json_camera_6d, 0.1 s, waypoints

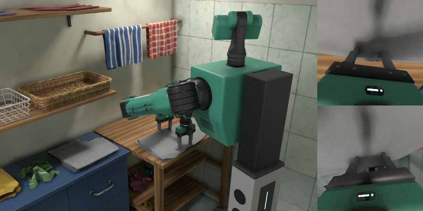R 152 224 1762, 0 93 38, 82 -22 54, 69. L 38 155 1916, 0 92 39, -81 23 -54, 70. Base. Camera 894, 0 -92 -38
{"right": {"position": [0.152, 0.224, 1.762], "rotation": [-0.578, -0.306, 0.756, 0.816, -0.219, 0.535], "gripper": 0.069}, "left": {"position": [0.038, 0.155, 1.916], "rotation": [0.589, 0.312, -0.746, -0.808, 0.233, -0.541], "gripper": 0.070}, "base": [0.000, 0.000, 0.000]}

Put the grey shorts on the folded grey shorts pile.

{"right": {"position": [0.152, 0.227, 1.764], "rotation": [-0.586, -0.313, 0.747, 0.810, -0.222, 0.542], "gripper": 0.059}, "left": {"position": [0.038, 0.158, 1.917], "rotation": [0.588, 0.303, -0.750, -0.809, 0.229, -0.542], "gripper": 0.060}, "base": [0.000, 0.000, 0.000]}
